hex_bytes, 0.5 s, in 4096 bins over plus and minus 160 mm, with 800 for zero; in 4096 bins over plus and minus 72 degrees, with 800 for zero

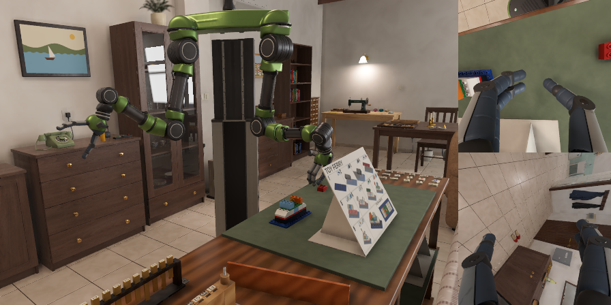R -638 215 1325, -67 52 -52, -42 -85 -31, 126, tips 0 -75 146, 12 74 147, -12 74 147. L 382 448 1448, -27 96 3, 77 20 60, 28, tips 0 23 145, 12 -22 147, -12 -22 147. Base. Camera 1350, -1 20 98, 100 3 0

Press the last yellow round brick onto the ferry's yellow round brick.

800800800800800800000800800800800800800800800800A1FD5383C7D77863C8C8C800800800800800800800800800800800800
